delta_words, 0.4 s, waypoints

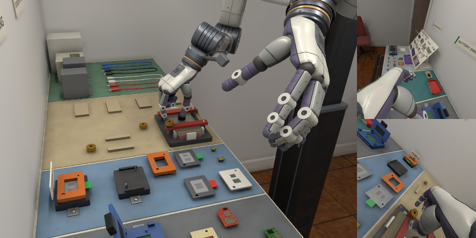R -1 398 799, 0 100 0, -89 0 -46, 22, tips 15 21 124, 15 73 125, 7 44 74, -10 40 66, -22 39 60. L 97 174 381, -70 70 -14, -33 -13 94, 96, tips 15 12 123, 21 -106 124, 4 -106 125, -13 -107 122, -28 -104 102. Base. Camera 480, 1 46 89, 100 -3 0

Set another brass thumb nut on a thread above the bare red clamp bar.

R left 76 down 6 away 56 ccw 29 close 1t500499500i500500500m500500500r500500499l500500500 L left 1 away 1 B500500500
